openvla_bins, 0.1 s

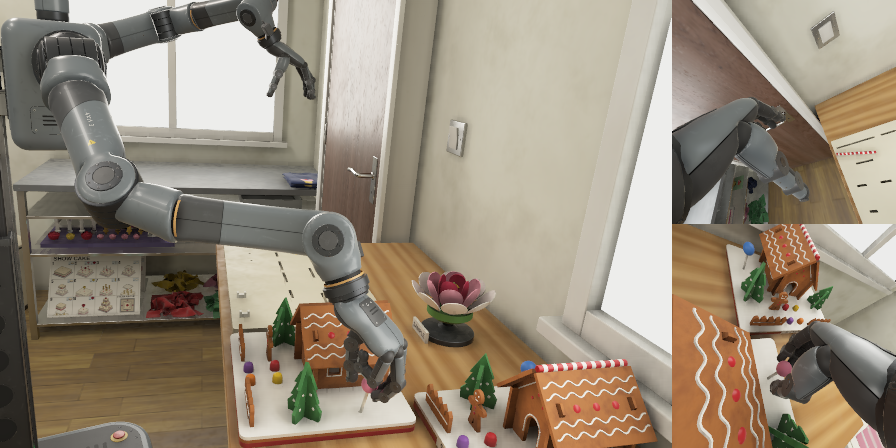R 46 230 776, -21 91 36, 84 36 -42, 30, tips 17 23 124, 26 69 125, 6 69 125, -13 42 60. L -120 -350 1421, -8 95 29, -88 7 -47, 96, tips 17 13 122, 29 -106 123, 6 -107 125, -18 -107 121. Base. Camera 513, 8 -95 -29

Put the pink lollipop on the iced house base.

127 127 129 124 130 121 83 128 128 128 128 128 128 128 128 128 128 127 130 128 128 128 128 128 128 255 128 128 128 128 128 128 128 128 128 128 128 128 128 128 128
